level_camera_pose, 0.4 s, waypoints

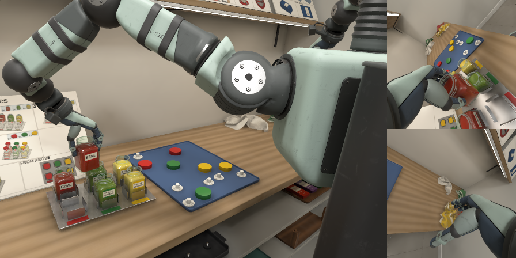R 397 89 908, 0 100 0, -4 0 100, 81, tips 13 -10 103, 18 89 104, 3 90 105, -11 90 102. L -267 313 668, 1 100 0, -72 0 -70, 48, tips 13 -10 104, 18 -70 105, 3 -70 105, -10 -70 102. Base. Camera 485, 2 33 94, 100 -7 0
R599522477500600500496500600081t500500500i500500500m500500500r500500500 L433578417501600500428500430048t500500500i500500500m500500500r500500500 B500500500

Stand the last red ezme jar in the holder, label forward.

L427587406501600499418500443033t501466491i500520497m500511498r501505499
